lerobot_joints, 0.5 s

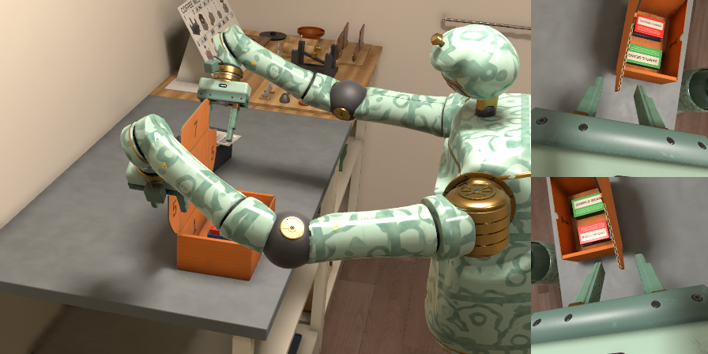R joints 94 12 -28 38 121 -138 -19, 665 -155 1043, -3 56 -83, 100 5 0, 46. L joints 93 29 -50 56 136 -122 -18, 645 195 1041, 3 -57 -82, -100 -4 -1, 46. Torso joints 254. Base. Camera 132 1560 1781, 21 -88 -42, -96 -26 5
{"right_j1.pos": 93.7, "right_j2.pos": 11.6, "right_j3.pos": -28.1, "right_j4.pos": 37.5, "right_j5.pos": 121.2, "right_j6.pos": -138.4, "right_j7.pos": -18.9, "right_grip.pos": 42, "left_j1.pos": 92.8, "left_j2.pos": 28.6, "left_j3.pos": -49.8, "left_j4.pos": 55.5, "left_j5.pos": 136.0, "left_j6.pos": -122.2, "left_j7.pos": -18.0, "left_grip.pos": 42, "t1.pos": 254.2, "forward.pos": 0.0, "left.pos": 0.0, "turn_left.pos": 0.0}

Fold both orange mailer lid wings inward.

{"right_j1.pos": 91.0, "right_j2.pos": 11.2, "right_j3.pos": -28.0, "right_j4.pos": 40.3, "right_j5.pos": 119.3, "right_j6.pos": -135.9, "right_j7.pos": -19.5, "right_grip.pos": 42, "left_j1.pos": 90.7, "left_j2.pos": 27.9, "left_j3.pos": -49.4, "left_j4.pos": 57.0, "left_j5.pos": 133.4, "left_j6.pos": -119.6, "left_j7.pos": -18.9, "left_grip.pos": 42, "t1.pos": 254.3, "forward.pos": 0.0, "left.pos": -0.1, "turn_left.pos": 0.0}
